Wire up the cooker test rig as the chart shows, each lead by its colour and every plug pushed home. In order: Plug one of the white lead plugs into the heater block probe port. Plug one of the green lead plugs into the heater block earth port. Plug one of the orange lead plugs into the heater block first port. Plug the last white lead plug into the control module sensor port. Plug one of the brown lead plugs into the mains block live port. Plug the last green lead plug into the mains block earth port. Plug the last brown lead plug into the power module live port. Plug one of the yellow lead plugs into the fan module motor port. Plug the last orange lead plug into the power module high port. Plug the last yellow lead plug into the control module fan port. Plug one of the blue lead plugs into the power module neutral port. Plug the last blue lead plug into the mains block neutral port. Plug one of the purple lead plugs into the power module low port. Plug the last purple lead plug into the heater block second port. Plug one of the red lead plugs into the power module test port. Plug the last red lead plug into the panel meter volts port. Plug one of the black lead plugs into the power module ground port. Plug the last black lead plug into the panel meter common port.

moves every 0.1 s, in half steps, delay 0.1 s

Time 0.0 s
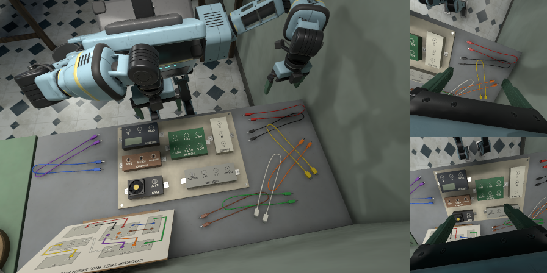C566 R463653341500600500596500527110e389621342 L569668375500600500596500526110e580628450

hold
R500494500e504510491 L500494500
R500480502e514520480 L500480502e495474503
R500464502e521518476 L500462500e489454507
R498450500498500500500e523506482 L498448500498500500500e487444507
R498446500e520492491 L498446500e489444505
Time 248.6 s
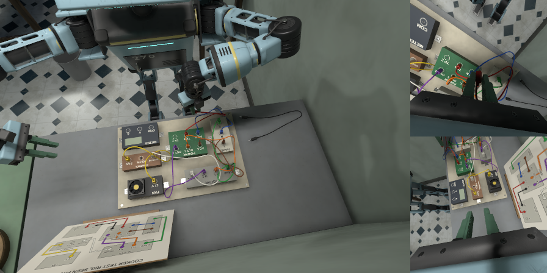C566 R383660310557582509516500401025e320637372 L485694365502600493593501537015e554621387

L419500487474568496500
L416498485473568500500
L410498486472568505500
L408498487473568506500e455502476
L405498490476568510500
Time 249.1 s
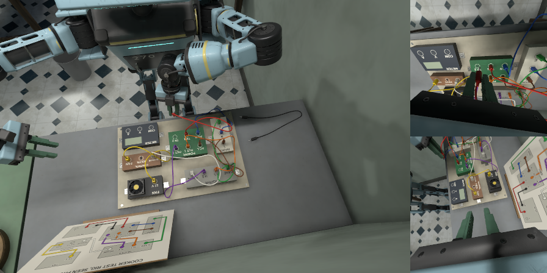C566 R383660310557582509516500401025e320637372 L462694362491595470597501474015e540620378

L401496489476568512500
L395498490477568516500
L393502493480568519500e470532478
L396520494483566523500e476546477
L408538495487560522500
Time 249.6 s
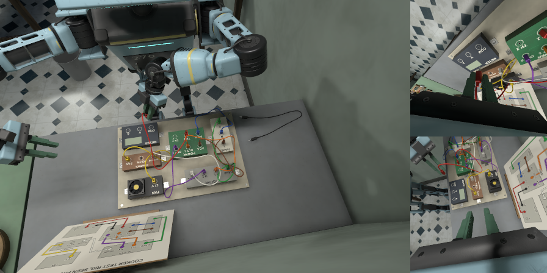C566 R383660310557582509516500401025e320637372 L434694359458584467562500422015e531628372

L444560497491538514500
L481574498498516507500
L500566500
L504546499500500500500
L502524500
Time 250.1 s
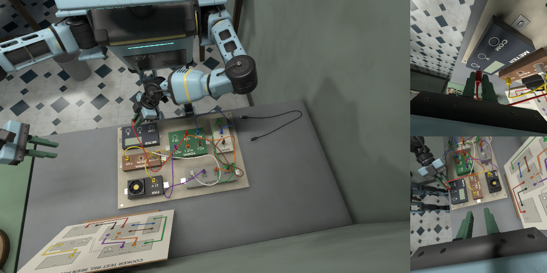C566 R383660310557582509516500401025e320637372 L424709359443578475541501409015e528644368

hold
hold
hold
L502502500
L502506500
L502508500
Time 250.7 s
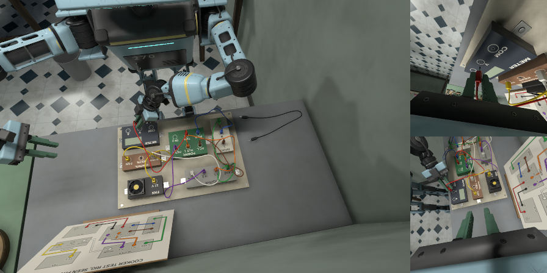C566 R383660310557582509516500401025e320637372 L425712359444579475541500409015e529645368

L502508500502500500500
L502508501
L500508502e502502500
L500510500e496502499
L500510500
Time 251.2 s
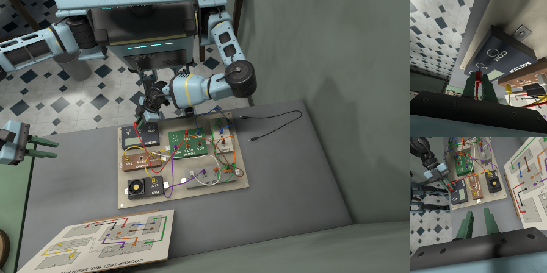C566 R383660310557582509516500401025e320637372 L425714359444579475541501409015e528646368

L500510500
L500510500
L500500500
hold
hold
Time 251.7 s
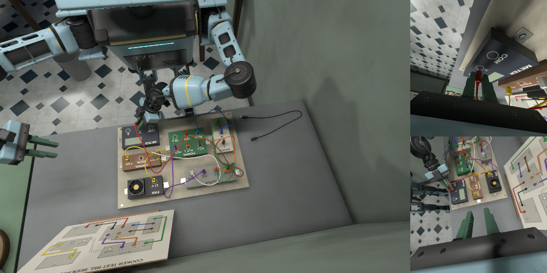C566 R383660310557582509516500401025e320637372 L425715359444579475541501409015e528647368

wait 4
L500504500
L500508500
L500510500
L500512500
L500516500
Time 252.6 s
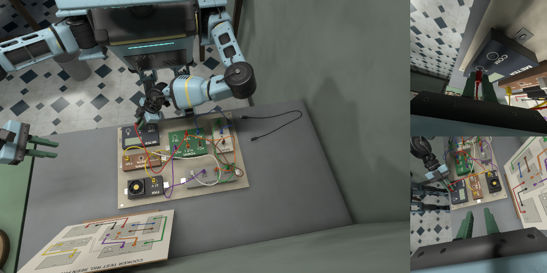C566 R383660310557582509516500401025e320637372 L425716359444579475541501409015e528648368

L500514500
L500516500
L500520500502498500500
L500522498
L502524500
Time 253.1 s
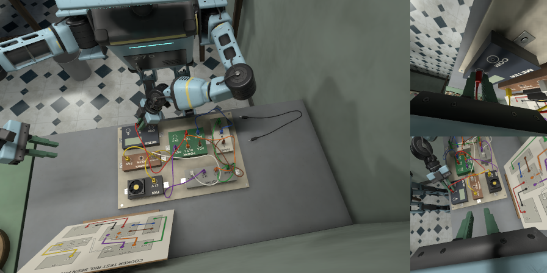C566 R383660310557582509516500401025e320637372 L425718359443578475542501409015e529650368

L502522500
L502526500
L500500498500500500500
hold
hold
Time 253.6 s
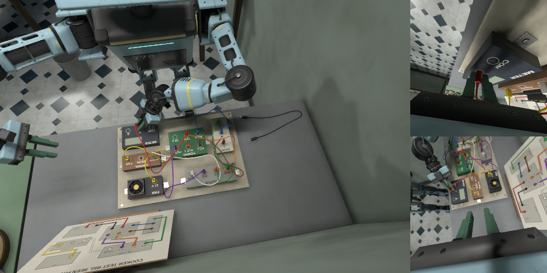C566 R383660310557582510516500401025e320637372 L425718359442578475542501409015e529651368

hold
hold
L500500500500500500510
hold
hold
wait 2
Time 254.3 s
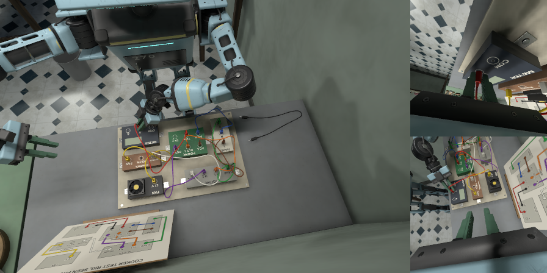C566 R383660310557582509516500401025e320637372 L425718359442578474542501409023e529651368

hold
L504494501
L514480507
L529460511
L546438520e544442520
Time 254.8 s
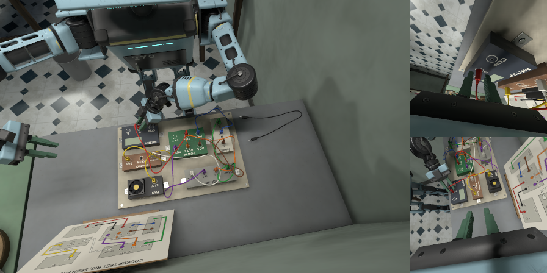C566 R383660310557582509516500401025e320637372 L428714360442578474542501409025e533648369

L557422523504498499500
L558416527509492502500
L566428525519482504521
L581452520530472505500
L594474515539464507500e588482567
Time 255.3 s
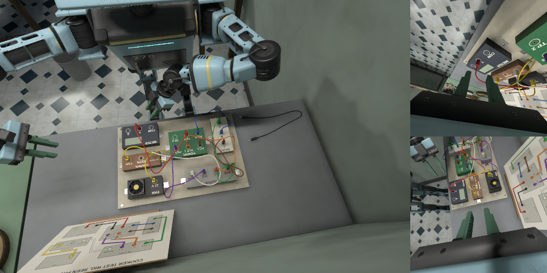C566 R383660310557582509516500401025e320637372 L445695367444579477553513416046e551633380

L602490513543460508500
L604498514545458508500
L604502514547456507500
L600502515549454507500e573518590
L598502514549454507500e563518590
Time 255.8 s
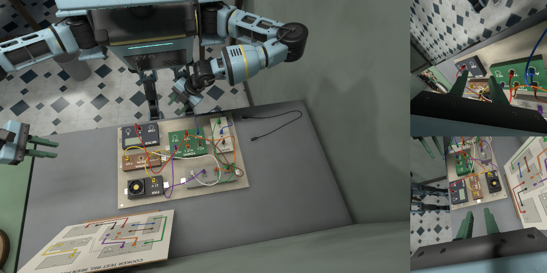C566 R383660310557582509516500401025e320637372 L472694371444582489577546455046e574636403

L593502513547456507500e554526588
L593502513547456507500e546524588
L592502513549454509500
L589500512549454509500
L591500511547456507500
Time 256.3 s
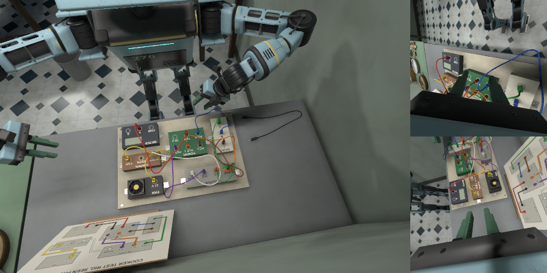C566 R383660310557582509516500401025e320637372 L497694374440580500579560512046e586643426

L591502511547456507500
L591502511547456507500
L591500511547456507500
L591502511547456507500
L593508511547456507500
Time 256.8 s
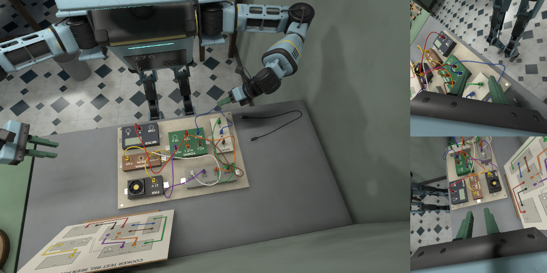C566 R383660310557582509516500401025e320637372 L521694377432573507559548565046e589648443

L591522511547456507500
L587540510547456505500
L576560509545458506500
L560580508543460506500
L540590505538464505500e501506487
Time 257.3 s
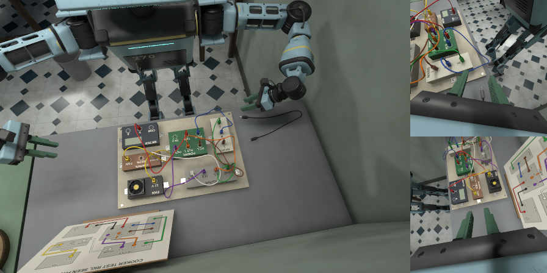C566 R383660310557582509516500401025e320637372 L542706379424564508523516596046e589652449

L525588502530470503500e501504479
L515576501519480502500e499508478
L507560502510490500500
L502538501
L500518500
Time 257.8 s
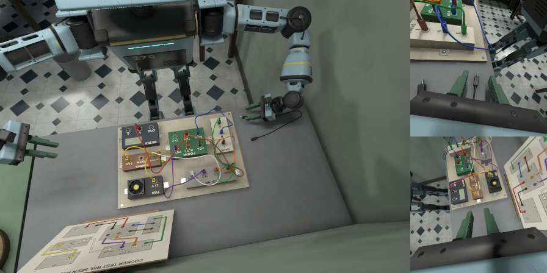C566 R383660310557582509516500401025e320637372 L546724380421561506507499600046e589654444

hold
hold
hold
L500500500500500500479
L498506499
L496510499
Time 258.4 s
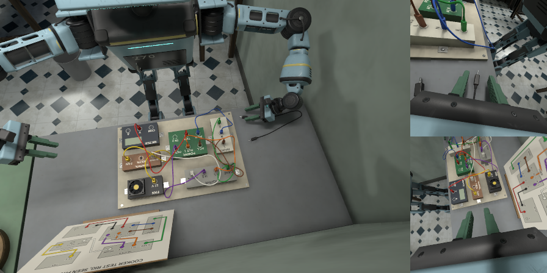C566 R383660310557582509516500401025e320637372 L546725379422562506507500600028e589654444

L496510501
L498510500
L498512500
L498512500
L498512500
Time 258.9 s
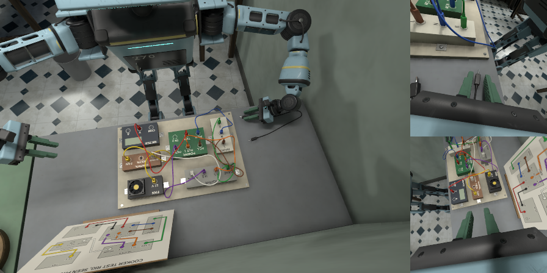C566 R383660310557582509516500401025e320637372 L545728379421562506507500600025e589655442

L500510500
L500510500
L500510500
L500500500
hold
